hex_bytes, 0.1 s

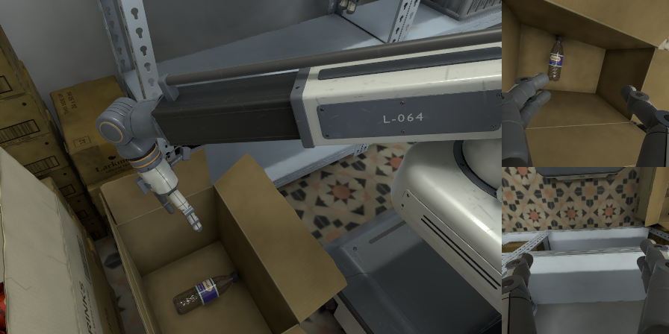R 264 316 769, 0 100 0, -86 0 -50, 126, tips 0 -75 146, 12 74 147, -12 74 147. L -138 638 437, 35 92 -17, 59 -36 -73, 88, tips 0 53 145, 12 -52 147, -12 -52 147. Camera 1072, 1 74 67, 100 -1 0

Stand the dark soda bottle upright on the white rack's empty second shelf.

8008008008008008000008008008008008008008008008007D37F08657F480687F4CD800800800800800800800800800
